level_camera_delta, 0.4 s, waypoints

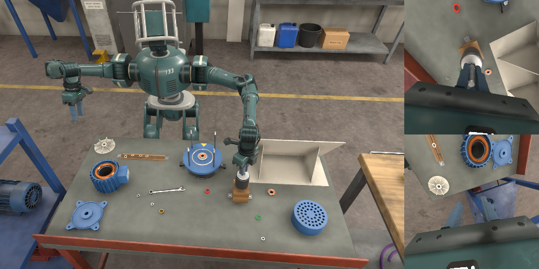R -572 751 911, -8 96 -26, -8 -27 -96, 42. L 162 881 693, 0 100 0, 69 0 72, 14. Base. Camera 1839, -1 69 72, 100 1 0

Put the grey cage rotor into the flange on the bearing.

R500500500 L498416501500500500486 B500500500
